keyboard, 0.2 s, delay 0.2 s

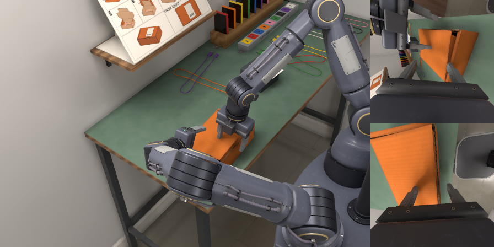R 73 964 951, -12 99 9, 80 15 -59, 76. L -33 934 927, 50 50 71, -29 87 -40, 78. Base. Camera 1054, -5 68 74, 100 8 0

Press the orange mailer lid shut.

R> f4 x1 L> z2
